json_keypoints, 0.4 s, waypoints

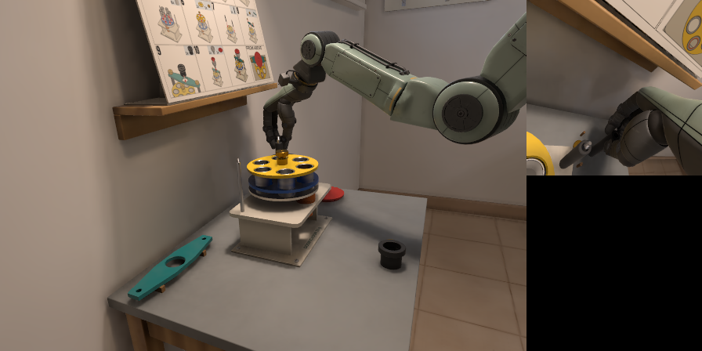R 604 -449 181, 1 -1 -100, 71 -70 2, 7, tips 20 44 148, 31 71 150, 8 69 149, -13 51 67. Camera 500 439 397, 17 -93 -32, -99 -15 -6
{"arm": {"points": [602.4, -447.6, 300.8, 594.3, -439.7, 180.6, 613.5, -458.5, 181.1], "thumb": [19.8, 44.2, 148.1], "index": [30.9, 71.3, 149.7], "middle": [7.5, 69.1, 149.3], "ring": [-13.5, 51.3, 67.2]}}

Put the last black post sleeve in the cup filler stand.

{"arm": {"points": [564.6, -399.7, 373.2, 558.1, -392.3, 253.2, 572.2, -406.4, 253.2], "thumb": [20.9, 60.9, 142.2], "index": [29.3, 62.4, 146.6], "middle": [7.2, 61.7, 145.8], "ring": [-13.4, 50.9, 67.2]}}
